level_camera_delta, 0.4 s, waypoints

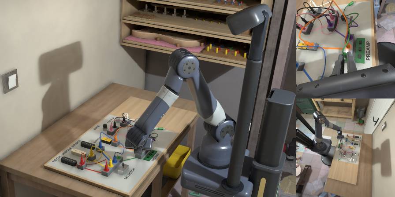R 12 966 1515, 7 71 70, 100 0 -9, 10. Base. Camera 1035, 2 43 90, 100 -5 0

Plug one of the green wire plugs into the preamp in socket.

R501517500500500500490 B500500500
